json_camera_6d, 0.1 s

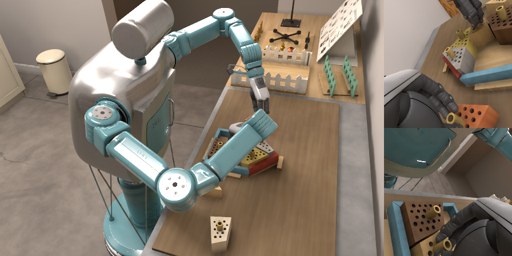R 150 72 1081, 6 73 68, -29 -64 71, 8, tips 15 34 124, 25 57 125, 6 56 125. L 253 -60 1246, 7 77 63, -35 -58 74, 16, tips 15 -32 125, 24 -63 125, 7 -63 125. Base. Camera 845, -7 -77 -63
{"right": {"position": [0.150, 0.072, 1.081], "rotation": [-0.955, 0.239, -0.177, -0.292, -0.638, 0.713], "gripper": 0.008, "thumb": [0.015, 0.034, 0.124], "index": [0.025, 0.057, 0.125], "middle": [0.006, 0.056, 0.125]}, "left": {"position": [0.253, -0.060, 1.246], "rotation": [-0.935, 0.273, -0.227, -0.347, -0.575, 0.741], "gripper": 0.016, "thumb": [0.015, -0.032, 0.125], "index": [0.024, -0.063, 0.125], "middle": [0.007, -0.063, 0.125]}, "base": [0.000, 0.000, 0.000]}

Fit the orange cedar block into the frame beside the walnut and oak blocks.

{"right": {"position": [0.150, 0.078, 1.082], "rotation": [-0.955, 0.238, -0.177, -0.292, -0.637, 0.713], "gripper": 0.000, "thumb": [0.016, 0.041, 0.122], "index": [0.024, 0.052, 0.124], "middle": [0.006, 0.054, 0.124]}, "left": {"position": [0.253, -0.056, 1.249], "rotation": [-0.935, 0.273, -0.227, -0.348, -0.575, 0.741], "gripper": 0.008, "thumb": [0.015, -0.036, 0.124], "index": [0.024, -0.058, 0.125], "middle": [0.007, -0.059, 0.125]}, "base": [0.000, 0.000, 0.000]}
